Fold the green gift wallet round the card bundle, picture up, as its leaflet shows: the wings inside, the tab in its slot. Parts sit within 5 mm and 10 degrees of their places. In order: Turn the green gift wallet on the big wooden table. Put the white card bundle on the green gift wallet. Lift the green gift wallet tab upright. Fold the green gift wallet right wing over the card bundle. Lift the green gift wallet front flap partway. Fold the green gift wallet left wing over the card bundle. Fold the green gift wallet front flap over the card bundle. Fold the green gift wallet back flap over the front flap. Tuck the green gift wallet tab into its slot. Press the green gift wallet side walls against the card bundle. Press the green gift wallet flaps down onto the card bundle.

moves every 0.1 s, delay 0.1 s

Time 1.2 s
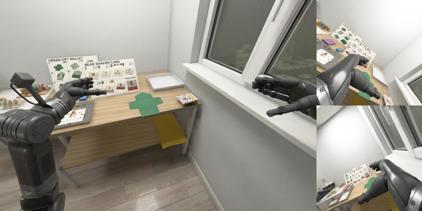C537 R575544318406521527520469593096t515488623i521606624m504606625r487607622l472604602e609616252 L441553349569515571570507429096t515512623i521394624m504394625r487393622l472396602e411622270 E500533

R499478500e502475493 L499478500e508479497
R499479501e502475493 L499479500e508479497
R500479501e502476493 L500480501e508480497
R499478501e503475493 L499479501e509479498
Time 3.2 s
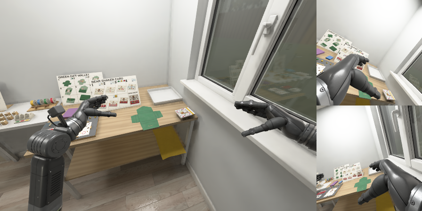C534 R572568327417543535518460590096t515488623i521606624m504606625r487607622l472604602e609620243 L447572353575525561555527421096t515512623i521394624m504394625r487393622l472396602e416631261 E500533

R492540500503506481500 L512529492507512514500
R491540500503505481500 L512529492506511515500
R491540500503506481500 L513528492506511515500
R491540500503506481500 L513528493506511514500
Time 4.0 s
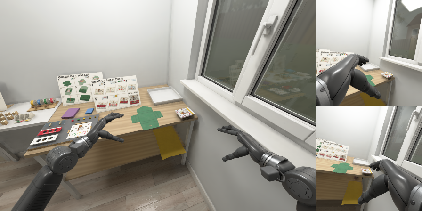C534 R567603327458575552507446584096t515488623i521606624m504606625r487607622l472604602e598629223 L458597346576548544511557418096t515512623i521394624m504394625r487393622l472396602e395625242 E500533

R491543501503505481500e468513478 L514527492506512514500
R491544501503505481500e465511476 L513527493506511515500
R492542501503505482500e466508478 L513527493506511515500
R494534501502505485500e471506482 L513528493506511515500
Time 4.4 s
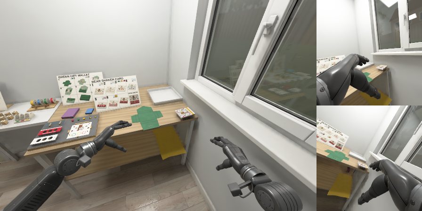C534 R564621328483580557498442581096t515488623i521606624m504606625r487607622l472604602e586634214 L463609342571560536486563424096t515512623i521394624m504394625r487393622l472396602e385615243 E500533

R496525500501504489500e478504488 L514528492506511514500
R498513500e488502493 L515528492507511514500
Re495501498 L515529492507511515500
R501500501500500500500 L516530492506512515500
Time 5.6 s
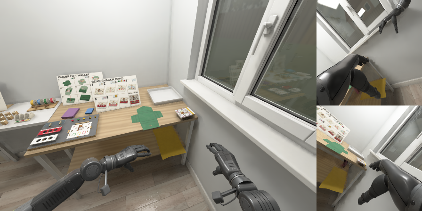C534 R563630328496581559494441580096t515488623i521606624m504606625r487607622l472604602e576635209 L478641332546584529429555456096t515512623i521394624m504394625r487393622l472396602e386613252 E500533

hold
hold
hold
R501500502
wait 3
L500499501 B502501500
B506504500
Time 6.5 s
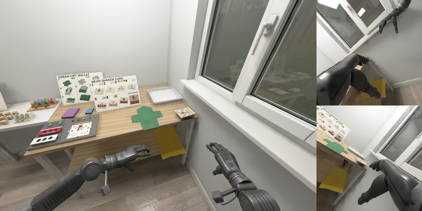C534 R563630328496581559494441580096t515488623i521606624m504606625r487607622l472604602e576635209 L478641332546584529429555455096t515512623i521394624m504394625r487393622l472396602e386613252 E500533

B513509501
L499501503 B521515501
B528520501
B534524501
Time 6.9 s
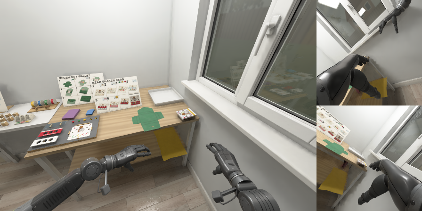C534 R563630329496581559494441580096t515488623i521606624m504606625r487607622l472604602e575636211 L477641333546584530429555456096t515512623i521394624m504394625r487393622l472396602e385614254 E500533

R499499501 B540528502
B546531502
B550534502
B554537502
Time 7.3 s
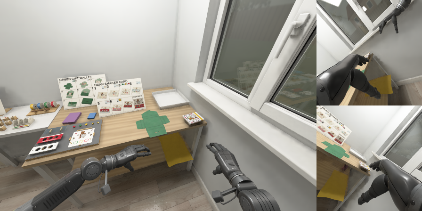C534 R563630329496581559494441580096t515488623i521606624m504606625r487607622l472604602e576635210 L477641333546584529429555455096t515512623i521394624m504394625r487393622l472396602e386614253 E500533

B557540503
B559541503
B560542503
B562543502
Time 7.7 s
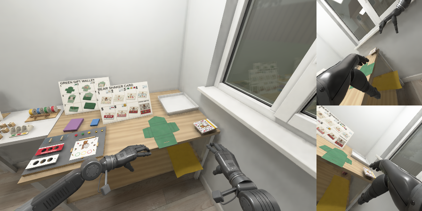C534 R563630328496581559494441580096t515488623i521606624m504606625r487607622l472604602e576635209 L478641332546584529429555455096t515512623i521394624m504394625r487393622l472396602e386613252 E500533

B561542503
B559541503
B557540503
B553537502
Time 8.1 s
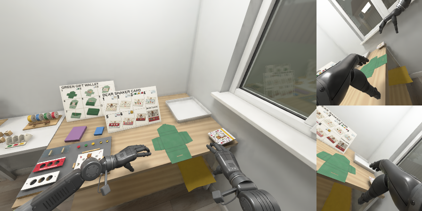C534 R564630328496581559494441580096t515488623i521606624m504606625r487607622l472604602e576635209 L478641332546584529429555455096t515512623i521394624m504394625r487393622l472396602e386613252 E500533

B549534502
B545531502
B540527502
B533523501
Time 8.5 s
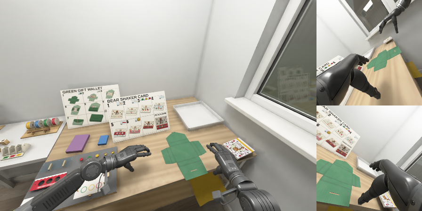C534 R564630328496581559494441581096t515488623i521606624m504606625r487607622l472604602e576635208 L478641332547584529429555455096t515512623i521394624m504394625r487393622l472396602e386613251 E500533

B527519501
B520514501
B513509501
hold
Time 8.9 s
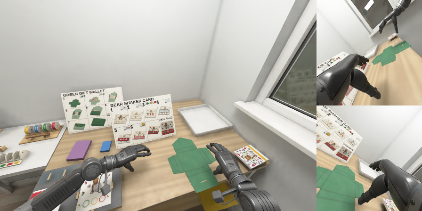C534 R564630328496581559494441581096t515488623i521606624m504606625r487607622l472604602e577635208 L478641332547584529429555455096t515512623i521394624m504394625r487393622l472396602e386613251 E500533

hold
hold
B500500500 E497507
E489528
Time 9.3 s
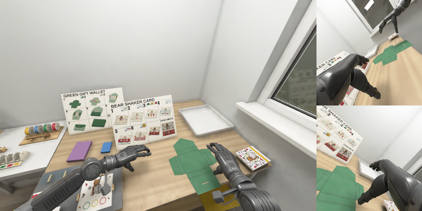C534 R564630328496581559494441580096t515488623i521606624m504606625r487607622l472604602e576635209 L478641332546584529429555456096t515512623i521394624m504394625r487393622l472396602e386613252 E500533

E479553
E473569
E476562
hold
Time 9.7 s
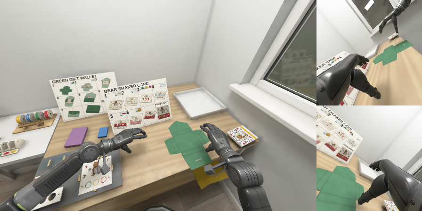C544 R557626333492581558489441580096t515488623i521606624m504606625r487607622l472604602e577632215 L471637332545584532432555451096t515512623i521394624m504394625r487393622l472396602e384610246 E496542

hold
hold
hold
hold
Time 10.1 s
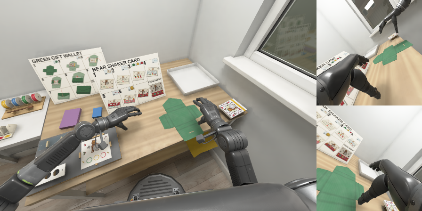C551 R552623337489581558485441579096t515488623i521606624m504606625r487607622l472604602e577629221 L466634332543584534435555448096t515512623i521394624m504394625r487393622l472396602e383607242 E493550

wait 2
Rt500499500i500501500
Rt500494498i500507497m500504498r500502499
Rt500486493i500516491m500512493r500508496l500504497
Rt500480488i500519488m500519488r500514491l499511492
Rt500482486i500517487m500519486r500515489l499515488
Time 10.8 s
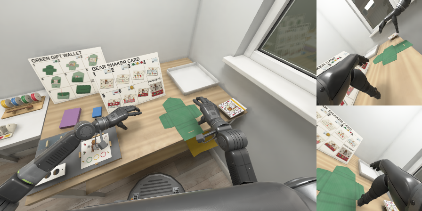C552 R552623337489581558485441579096t515482621i521611622m504611623r487609620l472605602e577629221 L466634332543584534435555448096t515512623i521394624m504394625r487393622l472396602e383607242 E493550

Rt498490491i500511489m500513489r500515488l498515486
Rt500495494r500511491
hold
Rl499504496
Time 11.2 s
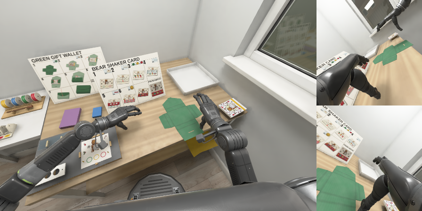C552 R552623337489581558485441579096t514465608i521629608m504630609r487628607l471620590e577629221 L466634332543584534435555448096t515512623i521394624m504394625r487393622l472396602e383607242 E493550

R500502502498499499500r500501499 L501503502
R498508504494496498500l499504496 L504511504499500501500
R496514506490493497500l499503496 L507518505498501502500
R495518508487491496500 L508520506498501502500
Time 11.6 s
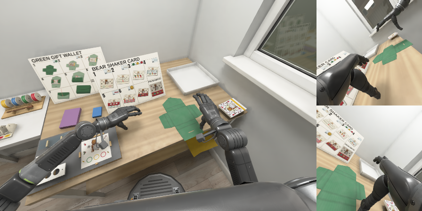C552 R551625338489583555482444581096t515464607i521629607m504630608r487631604l470623586e580629223 L466636332542584534434554448096t515512623i521394624m504394625r487393622l472396602e385608242 E493550

R495521509485490495500 L505516505498500502500
R494522509485489494500l500501499 L503508503
R494522509485489494500
R493522508484489495500
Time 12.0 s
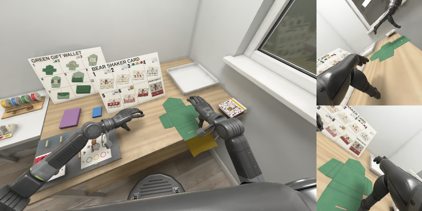C552 R549633340489593536467462587096t515464607i521629607m504631608r487631604l469625583e589627235 L468643334540586531433551447096t515512623i521394624m504394625r487393622l472396602e387610244 E493550

R494524507483491494500
R494528505483494493500
R494529503485496493500
R495525502488498494500
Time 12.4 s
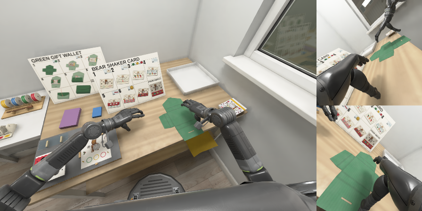C552 R547644342494599512454486588096t515464607i521630607m504631608r487631604l469625583e593624249 L468643334540586532433551447096t515512623i521394624m504394625r487393622l472396602e387610244 E493550

R497517501492500496500
R498508500
hold
hold
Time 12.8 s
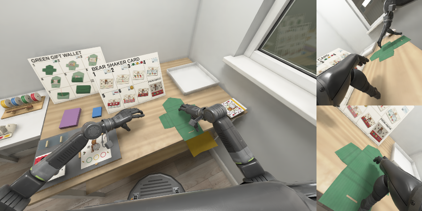C552 R546652342500600500452500588096t515464607i521630607m504631608r487631604l469625583e592624254 L468643334540586532433551446096t515512623i521394624m504394625r487393622l472396602e387610244 E493550

hold
hold
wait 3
R496506502
R492514505
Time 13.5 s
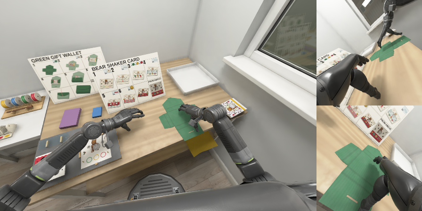C552 R545652342500600500453500588096t515464607i521630607m504631608r487631604l469625583e591624254 L468643334540586532433551446096t515512623i521394624m504394625r487393622l472396602e387610244 E493550

R492517505
R494516504500499500500
R497513502
R498511501500500500500
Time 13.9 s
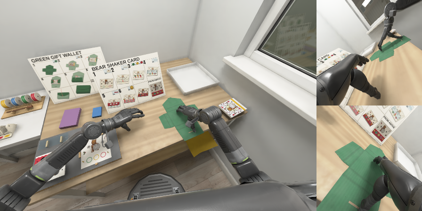C552 R543658343500600500452500588096t515464607i521630607m504631608r487631604l469625583e589626254 L468643334540586532433551446096t515512623i521394624m504394625r487393622l472396602e387610244 E493550

R495507500500504499500
R488507500499507499500m500499501 L500500501
R480506502498511500500m500499502
R475506502498515500500
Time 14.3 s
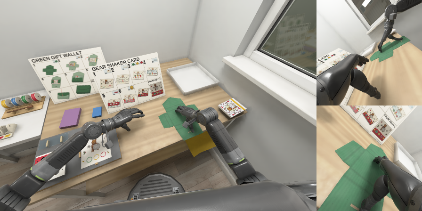C552 R540660345500600501456499590096t513463606i521630607m504631607r487631604l469625583e585627255 L468643334540586532433551447096t515512623i521394624m504394625r487393622l472396602e387610245 E493550

R473506502499517500500t504500501m501498503
R472506502499517500500i501500500
R472506502498516500500t506500501m501497503e466507503
R474506502498515500500e474503506
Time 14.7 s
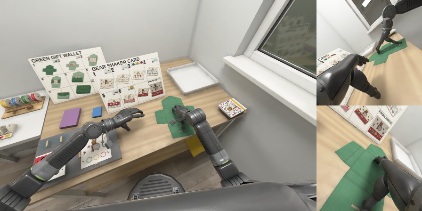C552 R531660346500600501476499597096t511463606i521630607m503632607r487631604l469625583e572631255 L468643334540586532433551447096t515512623i521394624m504394625r487393622l472396602e388610244 E493550

R479507501499513500500t507500501m501496503e483501507
R484507501499510500500t506500500e488500505
R491506500t507500500e493501503
R496506499m501495503e496501500
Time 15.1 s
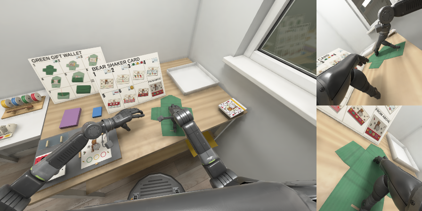C552 R522660347500600501494499600096t513463606i522630607m503632607r487631604l469625583e564632258 L468643334540586532433551447096t515512623i521394624m504394625r487393622l472396602e388610244 E493550

R498506498498501500500e499501499
R499506498t505501501m502495503
hold
hold
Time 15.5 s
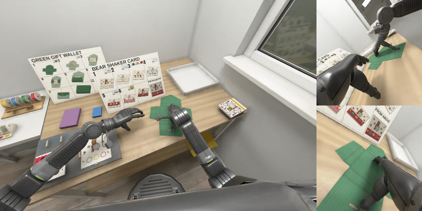C552 R521659347500600501495499600096t517463606i522630607m504631608r487631604l469625583e563632258 L468643334540586532433551447096t515512623i521394624m504394625r487393622l472396602e388610244 E493550

R500493498e509497508
R500479498t502502501e517493517
R501463500t499501501e514491522
R505456501t496503503i499497503m499498503r500497503l501497503
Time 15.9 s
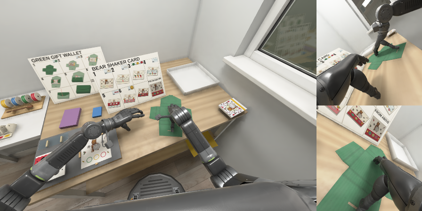C552 R521656347500600500496500600096t520464606i522630607m505627610r487631604l469625583e567631261 L468643334540586532433551447096t515512623i521394624m504394625r487393622l472396602e388610244 E493550

R518461503500498500500t496508507i499491507m499496504r500492507l502493508
R535472506500495498500t497509508i500494505m499496504r500490508l502492509
R549485508500493497500t499503503i500494505m499495504r500495504l501498502
R556494510500493498500t500501501i500496503r500496503l501497503
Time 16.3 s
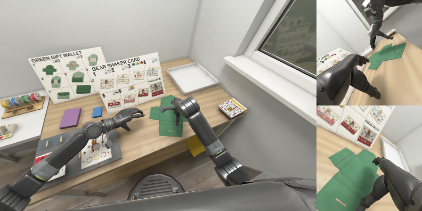C552 R528641348501600500493500600096t515471613i521623613m505624614r487624610l471619590e573628267 L469643334541586532433551447096t515512623i521394624m504394625r487393622l472396602e388610244 E493550

R558499510501493498500m500497502
R558500510501493497500t500501501
R557500509501492497500t500502501
R558499510501492497500t500504502i500497502m500498501
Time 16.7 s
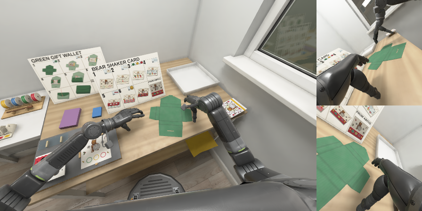C552 R550640352505600501482499598096t515472614i521619616m504620617r487620613l472616594e589623265 L468643334540586532433551446096t515512623i521394624m504394625r487393622l472396602e387610244 E493550

R557500510501493497500t500501500i500500501m499500500
R557499510501493497500i500501500m500501500
R557500509501493497500t500499500i500501499m500501500
R557499509501493498500
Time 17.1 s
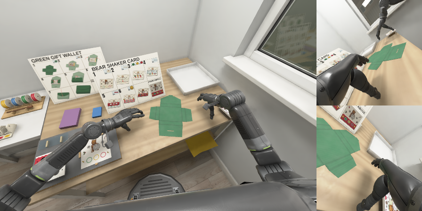C552 R574640356509600503472499596096t515474615i521619617m504619617r487620613l472616594e603615261 L468643334540586532433551447096t515512623i521394624m504394625r487393622l472396602e387610244 E493550

R557499510501493497500
R557499510501493497500
R555500510501493497500e514484503
R554499509501493497500e511486506
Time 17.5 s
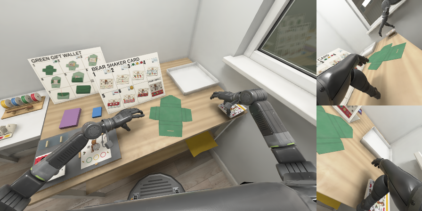C552 R598640359512599506462499592096t515474615i521619616m504620617r487620613l472616594e613606260 L468643334540586532433551447096t515512623i521394624m504394625r487393622l472396602e387610244 E493550

R544499507501494498500
R532499505500496498500
R516499503
R505498501500499499500
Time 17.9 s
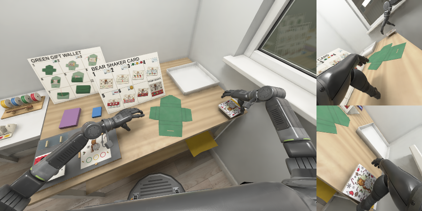C552 R616640362514599507454500589096t515474615i521619616m504620617r487620613l472616594e616601262 L468643334540586532433551446096t515512623i521394624m504394625r487393622l472396602e387610244 E493550

hold
hold
hold
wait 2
R498499499
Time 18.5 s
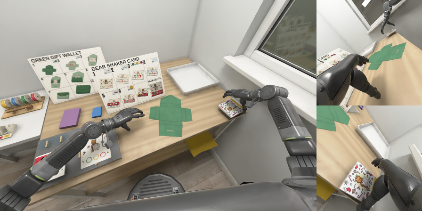C552 R618640363514599508453500589096t515474615i521619616m504620617r487620613l472616594e617600263 L468643334540586532433551446096t515512623i521394624m504394625r487393622l472396602e387610244 E493550

hold
hold
R499499500
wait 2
R499507499
R499516498500501500500
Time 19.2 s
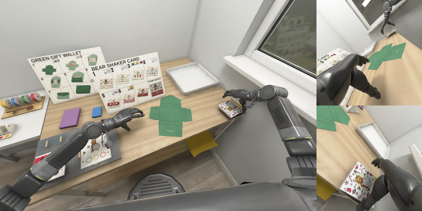C552 R618640363514599508453500589096t515474615i521619616m504620617r487620613l472616594e617601263 L468643334540586532433551446096t515512623i521394624m504394625r487393622l472396602e387610244 E493550

R499521498
R499518498
R499511499
hold
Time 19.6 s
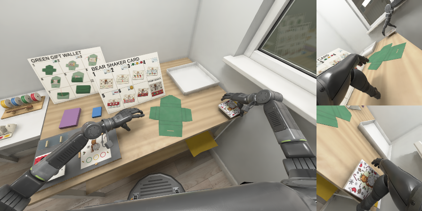C552 R617647362514599507454500589096t515474615i521619616m504620617r487620613l472616594e615603262 L468643334540586532433551446096t515512623i521394624m504394625r487393622l472396602e387610244 E493550

R499499500
Rt500502501i500498501m500496502r500498502l500497502
Rt500509505i500492505m500491506r500492505l500492506
Rt500512507i500489507m500488507r500488507l500489508
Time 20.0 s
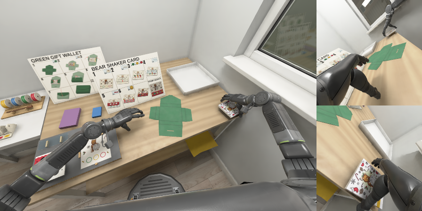C552 R617649362514599507454500589096t515474616i521619616m504619618r487620614l472615595e615604262 L468643334540586532433551446096t515512623i521394624m504394625r487393622l472396602e387610244 E493550

R499498500500501500500t500510506i500490507m500488506r500488506l499491506
Ri500489505m500488503r500489504
Rt500503501i500499501m500495501r500492502l499498501
Rt499510503i500498500m500501499r500498501l500501499
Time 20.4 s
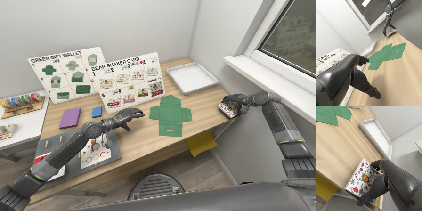C552 R617648362514599507455500589096t515484622i521608623m504606625r487606621l472601604e615604262 L468643334540586532433551446096t515512623i521394624m504394625r487393622l472396602e387610244 E493550

Rt499519505i500496501m500501500
Rt499524505i500492502m500498500r500499500
Rt499521505i500491503m500495501r500497501
Rt499519504m500494501
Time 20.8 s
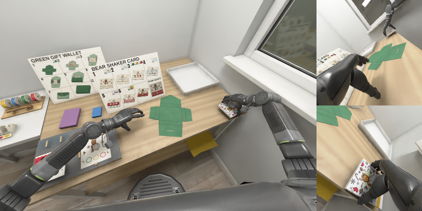C552 R617648362514599507455500589096t515488623i521609623m504608625r487607621l473599605e615604262 L468643334540586532433551447096t515512623i521394624m504394625r487393622l472396602e387610244 E493550

Rt499518504i500490503r501495502
hold
Rr501496501
R499494500
R497483500
R487479499501502500500
